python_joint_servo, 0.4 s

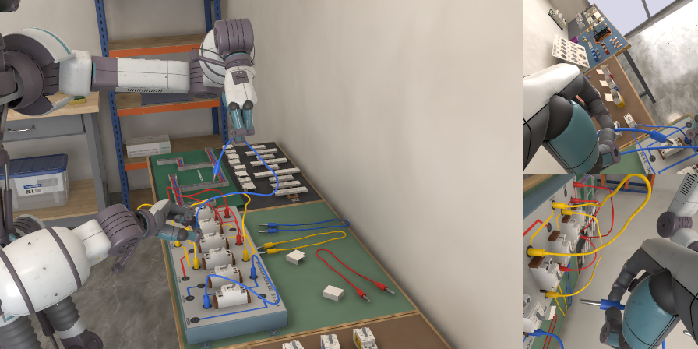R joints 30 51 -41 124 93 -30 -104, 549 -36 207, 75 49 -44, -46 87 18, 0, tips 24 44 132, 28 71 134, 9 56 79. L joints 84 35 -59 104 83 -76 3, 647 -2 421, 1 -3 -100, -47 88 -3, 0, tips 25 -50 132, 28 -64 134, 9 -56 79. Torso joints 568. Base. Camera 1005 -1168 843, -24 89 -38, 97 24 -4
right.servo_j([0.522, 0.898, -0.717, 2.158, 1.618, -0.530, -1.818])
right.gripper.move(0.000)
right.move_thumb(0.024, 0.044, 0.132)
right.move_index(0.028, 0.071, 0.134)
right.move_middle(0.009, 0.056, 0.079)
left.servo_j([1.465, 0.619, -1.032, 1.819, 1.454, -1.330, 0.053])
left.gripper.move(0.000)
left.move_thumb(0.025, -0.050, 0.132)
left.move_index(0.028, -0.064, 0.134)
left.move_middle(0.009, -0.056, 0.079)
torso.move(0.568)
base.move(0.000, 0.000, 0.000)

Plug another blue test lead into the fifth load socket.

right.servo_j([0.414, 0.839, -0.734, 2.040, 1.721, -0.506, -2.080])
right.move_thumb(0.029, 0.065, 0.121)
right.move_index(0.031, 0.052, 0.123)
right.move_middle(0.009, 0.055, 0.079)
left.servo_j([1.408, 0.626, -1.050, 1.834, 1.410, -1.286, 0.044])
left.move_thumb(0.028, -0.070, 0.120)
left.move_index(0.032, -0.045, 0.121)
